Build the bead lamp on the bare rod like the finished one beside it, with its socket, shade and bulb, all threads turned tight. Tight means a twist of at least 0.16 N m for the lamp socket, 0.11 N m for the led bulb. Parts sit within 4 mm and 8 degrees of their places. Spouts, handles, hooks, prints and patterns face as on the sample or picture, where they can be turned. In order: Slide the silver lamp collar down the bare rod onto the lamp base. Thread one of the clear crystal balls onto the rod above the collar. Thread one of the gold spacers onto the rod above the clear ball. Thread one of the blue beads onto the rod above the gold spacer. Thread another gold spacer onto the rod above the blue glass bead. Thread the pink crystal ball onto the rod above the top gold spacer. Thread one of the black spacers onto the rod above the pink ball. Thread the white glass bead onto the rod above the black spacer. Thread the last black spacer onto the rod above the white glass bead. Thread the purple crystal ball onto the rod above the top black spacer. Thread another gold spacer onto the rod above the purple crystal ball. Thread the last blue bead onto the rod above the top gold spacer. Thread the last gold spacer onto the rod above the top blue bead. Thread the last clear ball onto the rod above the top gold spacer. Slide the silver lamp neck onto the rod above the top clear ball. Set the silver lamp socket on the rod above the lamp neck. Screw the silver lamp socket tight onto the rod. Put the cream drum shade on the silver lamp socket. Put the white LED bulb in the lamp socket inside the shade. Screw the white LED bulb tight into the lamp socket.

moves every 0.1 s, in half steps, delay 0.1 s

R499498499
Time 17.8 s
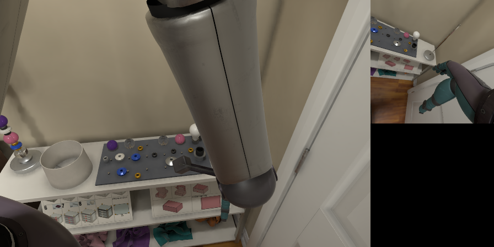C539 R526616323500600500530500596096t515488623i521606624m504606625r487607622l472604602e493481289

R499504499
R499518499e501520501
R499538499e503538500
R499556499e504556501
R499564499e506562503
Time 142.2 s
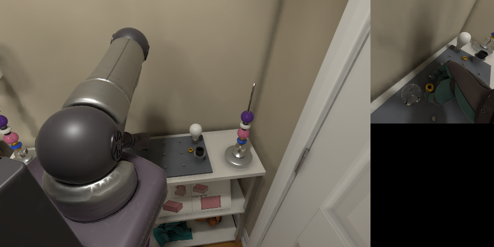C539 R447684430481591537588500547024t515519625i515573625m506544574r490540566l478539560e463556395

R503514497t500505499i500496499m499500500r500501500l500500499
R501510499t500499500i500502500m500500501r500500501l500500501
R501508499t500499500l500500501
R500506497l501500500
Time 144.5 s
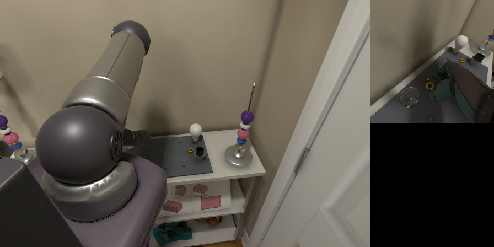C539 R451675429481591538589500545010t515527624i515561626m507544570r490540562l479539555e467544393

R596392477500520500500t502510498i502490497m500500497r500501497l500501498
R603396475500520500500t502512497i502489496m500500497
R607398474500522500500t502514497i502488496m500500497r500501498l500501498
R609398475500522500500t501509498i501492498m500500497e560398439
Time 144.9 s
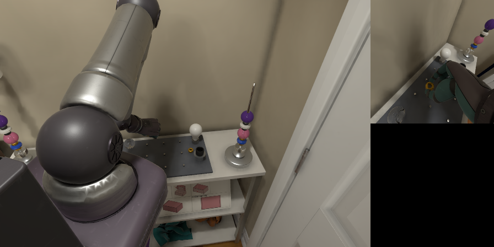C539 R465657426485591539593500536011t515527625i516561625m507544566r490540559l479540553e477527387

R609398475500522500500t501508498i501493498m500501498r499501499l500501499
R609398475500522500500r499502500l500501500
R609398475500522500500m500500501
R609400475500522500500l500500501
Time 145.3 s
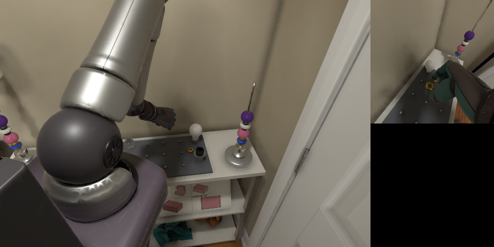C539 R481643423489591541597500525011t515527625i516561626m507545564r490541558l479541552e483514378

R609400475500522500500
R609400475500522500500
R609398475501522499500
R609398475500520500500
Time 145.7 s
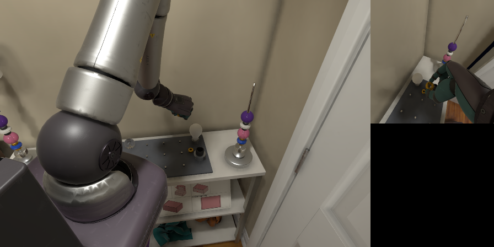C539 R498627420494591542599500513011t515527624i516561626m507544565r490542558l478541553e487499364

R607398474500520500500
R607398474500522500500
R606398475500522500500
R607398476500522500500
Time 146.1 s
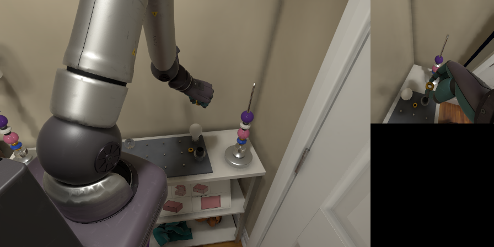C539 R515611416499591542600500502011t515527624i516561626m507544565r490542558l478541553e486488350

R607398476500522500500
R610400476500522500500
R614410483501520499500
R620424495501518499500
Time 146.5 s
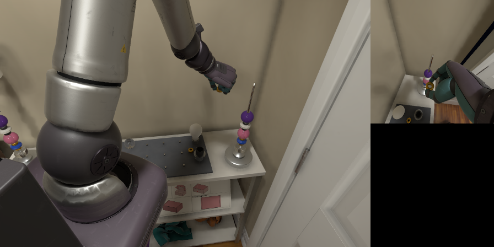C539 R533595412504591542599500490011t515527624i516561626m507544565r490542558l478541553e483482338

R622456513499516499500
R616488527499512499500
R594512533
R568522531t502508499
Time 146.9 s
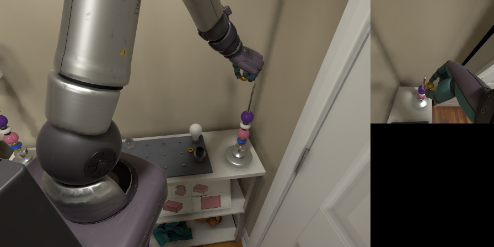C539 R552586413508591541598500480011t515527624i516561626m507544565r490542558l478541553e488483337

R537516519
hold
hold
Rt501508498
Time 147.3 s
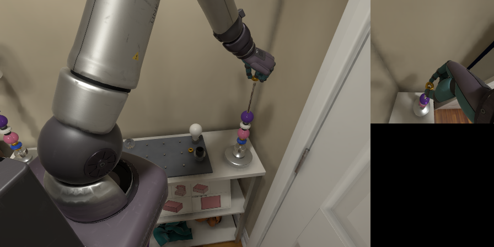C539 R561590418509591541598500479011t516527625i516561626m507544565r490542558l478541553e494487341

hold
hold
R501510496
R503522491
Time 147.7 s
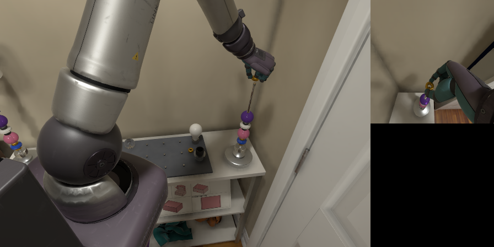C539 R561590418509591541598500479011t516527625i516561626m507544565r490542558l478541553e494487341

R501534493
R499542496501500501500
R497560497
R497580497
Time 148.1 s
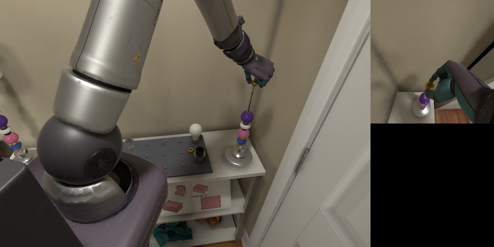C539 R561595417509591541598500479011t516527625i516561626m507544565r490542558l478541553e495488344

R497602497
R499614499
R499610499t500509498i501492498
R499596499t500508498e530556549
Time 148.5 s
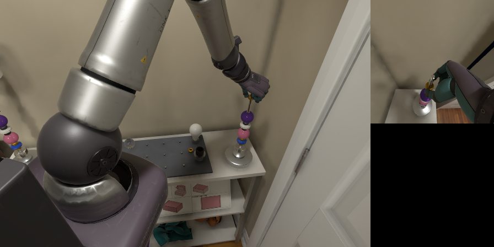C539 R561611417509591541598500479011t517527625i516561626m507544565r490542558l478541553e498495352

R500572497
R500550497
R501528499
hold
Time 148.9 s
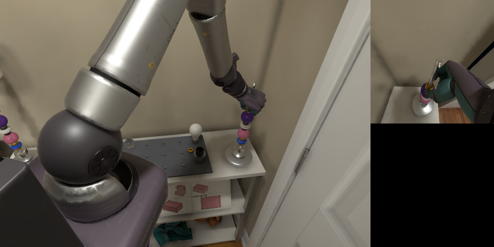C539 R561623417509591542598500479011t516527625i516562626m507544565r490542558l478541553e502503359

hold
hold
Rt500506499i500494498
R499498493500498500500t500502500i500498500
R496496473t500499500i500501500
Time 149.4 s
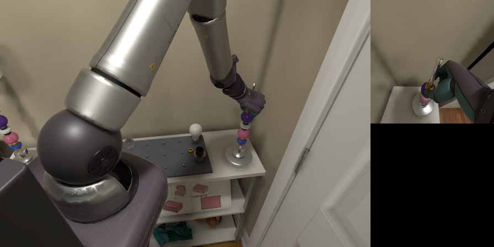C539 R561624418509591542598500479011t516527625i515561626m507544565r490542558l478541553e503504359

R487492448t500497500i500503500
R474490415500498500500t500495500i500505500
R455492397500492500500t500485500i500518500m500499503r500498503l500498502
R426512410500482500500t500486499i500519499m500499505r500498504l500499504
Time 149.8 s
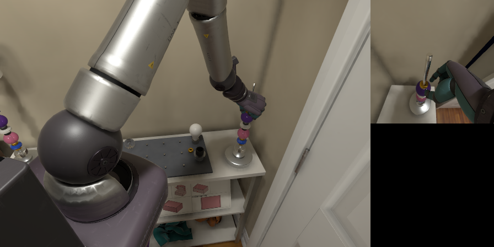C539 R560623411508591542598500480016t516524625i515565626m507544565r490542558l478541553e503501356

R398534439500472500500t499491499i500513499m499500506r500499502
R375552470500464500500m499500506r500500502l500500503
R367560487500460500500r500500502e540532505
R364562493501458501500m500500502l501500502
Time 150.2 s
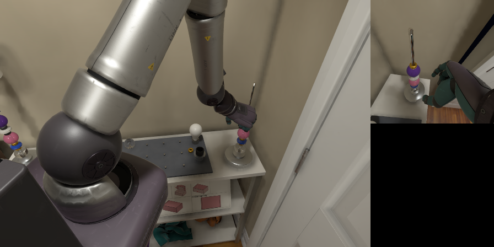C539 R546627400504591542600500492037t515511624i515583625m506543572r490541562l478540557e505498350

R366562494501458501500r500500502
R366562494501458501500r500500502l501500501
R366564494501458501500r500500502
R364564496501458501500l500499501
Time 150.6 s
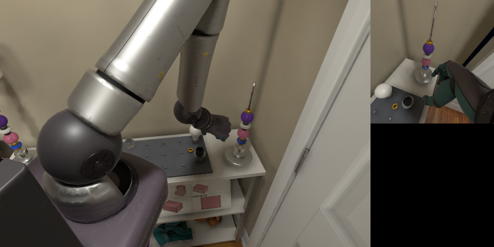C539 R524637399494591542599500515038t515510624i515583625m506543574r490540564l479540559e511506354

R364564496500458500500r500500501
R366564494500458500500
R366564494500458500500
R366564494501458501500
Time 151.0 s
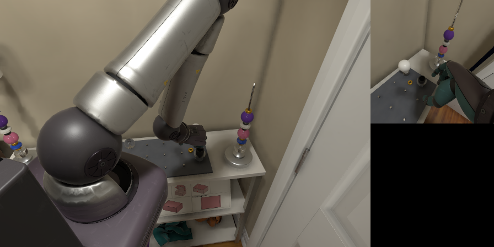C539 R502647398484591539593500537038t515510624i515583625m506543574r490540566l478539560e512519365

R366564494501458501500
R366564494500458500500
R366564494500458500500e450600566
R367564496500458500500
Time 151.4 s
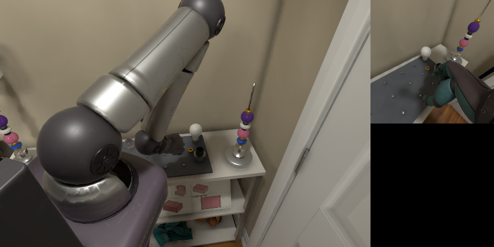C539 R478659397475591534580500560038t515510624i515583625m506543574r490540566l478539560e505538379

R367564496500460500500
R366564494500460500500
R367564496501462501500
R371562494501468501500
